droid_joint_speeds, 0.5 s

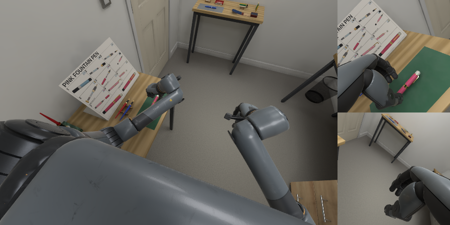R joints -1 33 -33 136 -1 -89 49, 448 -164 224, 0 0 -100, 100 -9 0, 32, tips 17 23 123, 26 71 125, 6 71 125, -13 40 67. L joints 14 15 -28 88 -16 -103 101, 533 256 96, -2 1 -100, -25 -97 0, 34, tips 16 -21 123, 26 -72 124, 6 -72 124, -13 -40 67. Torso joints 791. Base. Head 20 60. Camera 113 23 729, 47 17 -87, 34 -94 0

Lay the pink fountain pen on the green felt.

[0.00, 0.00, 0.00, 0.00, 0.00, 0.00, 0.00, 0.67, 0.000, 0.000, 0.000, 0.000, 0.000, 0.000, 0.000, 0.000, 0.000, 0.000, 0.000, 0.000, -0.19, 0.12, -0.12, 0.50, -0.02, -0.10, -0.24, 0.64, 0.000, 0.000, 0.000, 0.000, 0.000, 0.000, 0.000, 0.000, 0.000, 0.000, 0.000, 0.000, 0.000, 0.000, 0.000, 0.000, 0.00, 0.00]
